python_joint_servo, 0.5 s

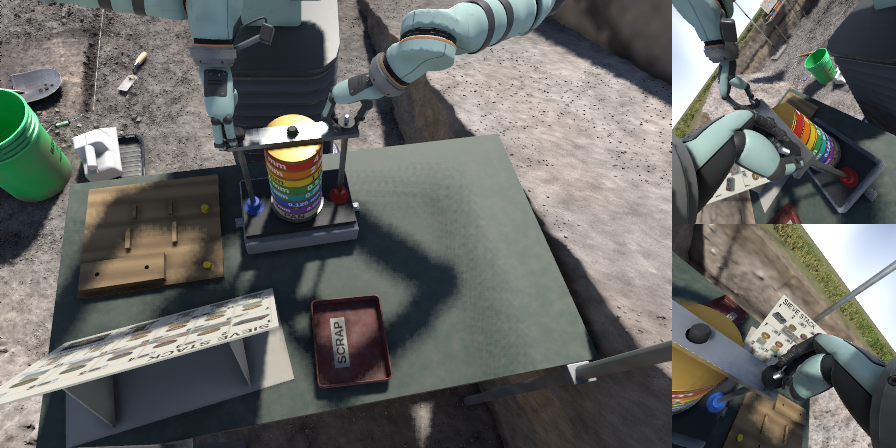R joints 103 46 -86 122 92 -101 137, 443 -44 1034, 1 1 -100, 100 -6 1, 1, tips 2 42 98, 18 55 106, 4 56 104. L joints 64 69 -48 115 131 -78 -14, 414 151 1033, 0 0 -100, 0 100 0, 20, tips 18 -24 104, 17 -57 105, 3 -55 105. Torso joints 269. Base. Camera 900 89 1587, -46 6 -89, 4 100 4
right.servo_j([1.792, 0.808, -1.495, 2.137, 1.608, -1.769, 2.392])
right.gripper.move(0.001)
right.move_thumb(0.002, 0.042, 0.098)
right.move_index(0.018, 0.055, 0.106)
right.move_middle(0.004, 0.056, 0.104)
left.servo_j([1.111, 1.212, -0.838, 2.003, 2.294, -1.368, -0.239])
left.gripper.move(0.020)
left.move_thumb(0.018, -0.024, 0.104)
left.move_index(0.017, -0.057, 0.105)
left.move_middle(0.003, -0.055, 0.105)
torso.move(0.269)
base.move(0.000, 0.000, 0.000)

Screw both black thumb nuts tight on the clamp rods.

right.servo_j([1.880, 0.730, -1.564, 2.092, 1.737, -1.858, 2.632])
right.gripper.move(0.015)
right.move_thumb(0.013, 0.028, 0.104)
right.move_index(0.018, 0.053, 0.105)
right.move_middle(0.004, 0.058, 0.105)
left.servo_j([1.131, 1.162, -0.839, 1.925, 2.424, -1.499, -0.400])
left.gripper.move(0.004)
left.move_thumb(0.006, -0.053, 0.091)
left.move_index(0.017, -0.041, 0.099)
left.move_middle(0.004, -0.045, 0.101)
